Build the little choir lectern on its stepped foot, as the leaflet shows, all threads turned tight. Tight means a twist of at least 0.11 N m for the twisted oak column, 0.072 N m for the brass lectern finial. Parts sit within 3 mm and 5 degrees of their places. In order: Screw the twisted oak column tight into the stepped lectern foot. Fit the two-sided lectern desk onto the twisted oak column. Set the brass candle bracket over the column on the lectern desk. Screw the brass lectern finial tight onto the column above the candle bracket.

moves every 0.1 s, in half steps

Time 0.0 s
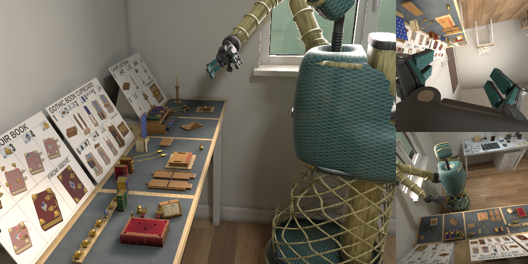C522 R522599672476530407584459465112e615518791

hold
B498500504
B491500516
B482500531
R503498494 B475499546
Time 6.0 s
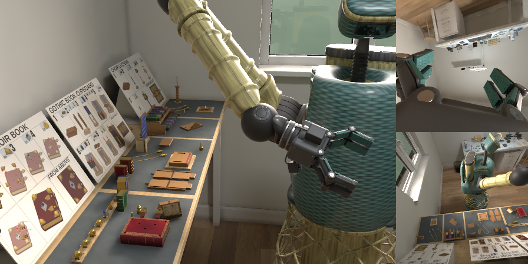C522 R581599435586530458551459576112e484519550

B499500482
B500500475
B500500468
B499500462
R498498502 B499500456
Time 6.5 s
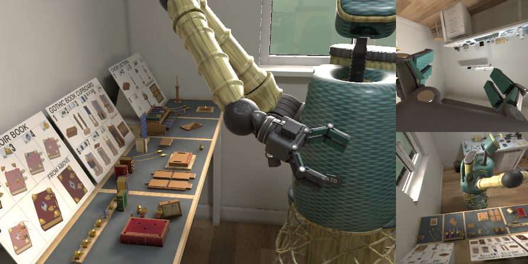C522 R568599441580530448559459569112e484519564

B500500450
R500500500 B500500445
B500500440
B500500435
B500500430
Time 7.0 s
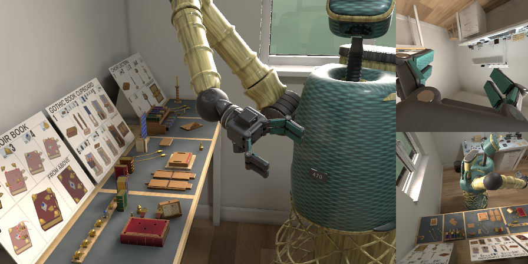C522 R543599456567529432573459554112e489519594

B500500426
R500500500 B500500422
B500500420
B500500419
B500500416
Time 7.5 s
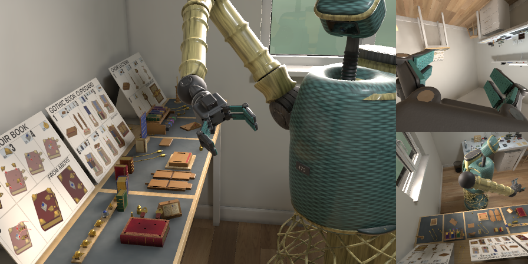C522 R517599484544529415586459530112e505519631

B500500415
B500500415
B500500415
B500500416
B500500418
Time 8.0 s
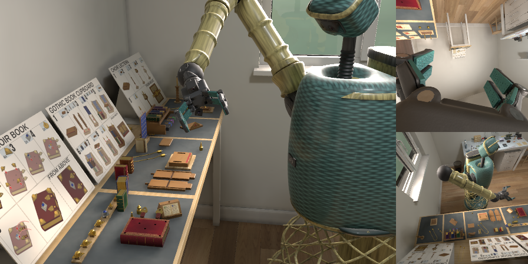C522 R500599521515529406591459502112e535519665

B500500420
B500500422
B500500425
B499500429
B499500433
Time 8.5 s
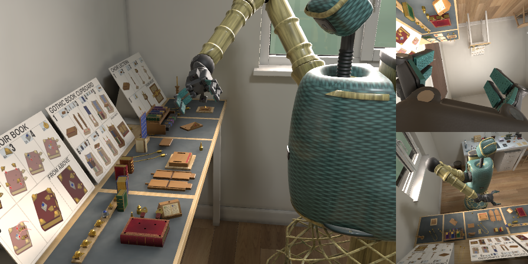C522 R495599557488529405588459476112e570519685

B500500437
B500500443
B500500449
B500500454
B500500460
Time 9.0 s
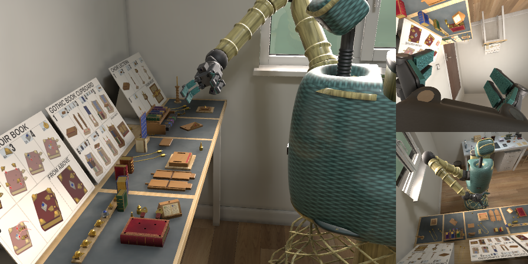C522 R498599583469529409582459459112e598519694

R500500498 B500500467
B500500474
B500500481
B500500488
R498500496 B500500494
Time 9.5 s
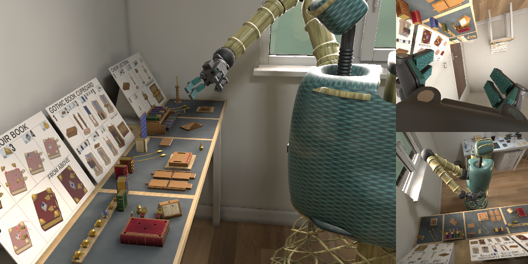C522 R501599592462529412578459453112e610519696

hold
hold
hold
R497502514504498504460
R495504531511496509460
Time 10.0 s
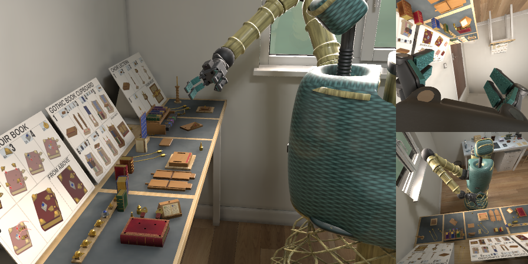C522 R500599594463531413579462453108e611518695

R492504549517494515460
R489506563522490518460
R485508582526486522467
R480512596532484525500
R480512604534482527500
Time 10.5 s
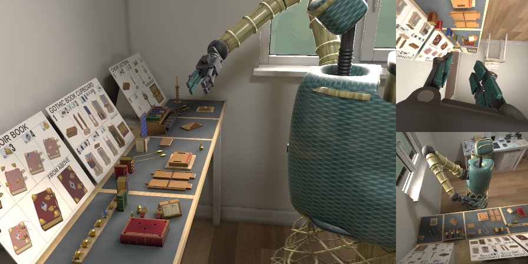C522 R497601615465544417590490457048e616515693

R480510604534482527500
R478510604534480527500
R481512606534478525500
R481512606534476525500
R481510606534474525500
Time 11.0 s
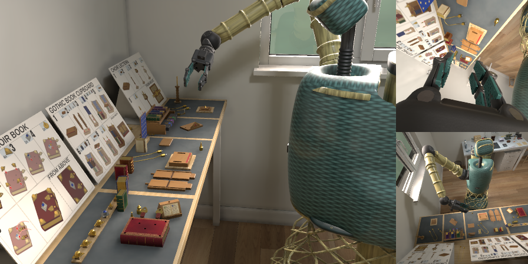C522 R492604644469560426595523478048e618515693

R480510604534474523500
R480512604532472521500
R480512604532472521500
R479512606532470519500
R478510604532468519500
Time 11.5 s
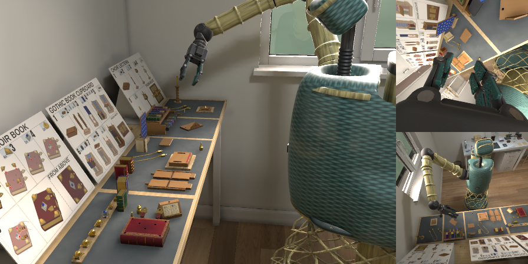C522 R488607673474574438589543514048e614519696

R478512604532468517500
R481512606532466517500
R483512606529466516500
R480510604529466514500
R481510606529464514500
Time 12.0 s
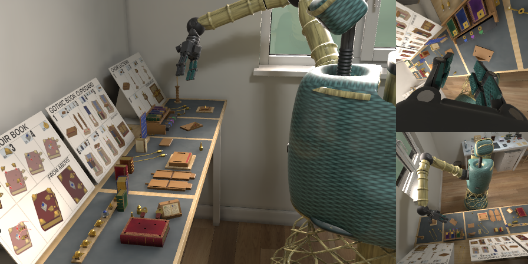C522 R483609702480586452572546552048e607524702

R480510604529462512500
R481512606529462512500
R481512606527462510500e464534521
R483512606527462508500e462538523
R481512606527460506500
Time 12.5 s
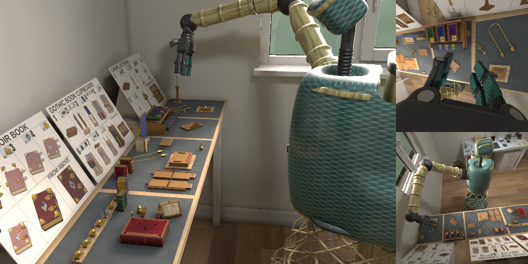C522 R479612731487594468544534583048e598533707

R478510604527458506500
R481510606524458504500
R483510606524460502500
R483512606524458502500
R480512604524458500500
